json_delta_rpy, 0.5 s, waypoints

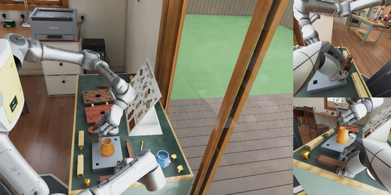R 528 -235 22, -47 13 -87, 0 99 15, 22, tips 15 31 135, 26 70 136, 7 69 136, -11 43 71. L 450 -18 109, -72 -2 -69, -4 100 1, 22, tips 15 -30 134, 26 -68 136, 9 -69 136, -11 -46 60. Base. Camera 452 -827 866, 22 79 -57, 97 -21 9

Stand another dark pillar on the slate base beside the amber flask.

{"right": {"position": {"x": 0.3, "y": -0.6, "z": -0.4}, "grip": 0.03, "thumb": {"thumb_x": 4.2, "thumb_y": 36.3, "thumb_z": -15.8}, "index": {"index_x": -2.8, "index_y": -18.0, "index_z": -7.4}, "middle": {"middle_x": -0.8, "middle_y": -16.8, "middle_z": -8.5}, "ring": {"ring_x": 0.0, "ring_y": 0.0, "ring_z": -4.1}}, "left": {"position": {"x": 27.5, "y": 26.6, "z": 30.1}, "rotation": {"roll": 3.1, "pitch": 0.5, "yaw": 5.1}, "grip": 0.40, "thumb": {"thumb_x": -1.1, "thumb_y": 8.7, "thumb_z": -0.4}, "index": {"index_x": -1.0, "index_y": -10.2, "index_z": 0.0}, "middle": {"middle_x": -1.1, "middle_y": -10.6, "middle_z": -1.0}, "ring": {"ring_x": 0.0, "ring_y": 3.3, "ring_z": 8.8}}}
